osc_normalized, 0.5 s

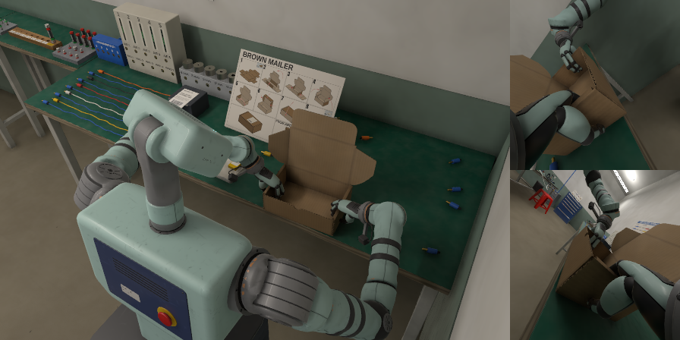R 515 -164 26, 10 33 -94, 26 90 34, 9, tips 7 30 101, 16 49 104, 3 55 103. L 499 62 17, 1 0 -100, -23 97 -1, 4, tips 12 -33 102, 19 -47 103, 4 -51 103. Base. Camera -280 -434 1037, 59 42 -70, 54 -84 -5

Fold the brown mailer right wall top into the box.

[-0.005, -0.002, -0.038, 0.000, 0.000, 0.000, 1.00, 0.005, 0.061, -0.014, 0.002, -0.030, -0.007, 0.003, -0.014, -0.002, -0.002, 0.001, 0.001, 0.000, 0.000, 0.000, 1.00, 0.000, 0.000, 0.000, 0.000, 0.000, 0.000, 0.000, 0.000, 0.000, 0.000, 0.000, 0.000]
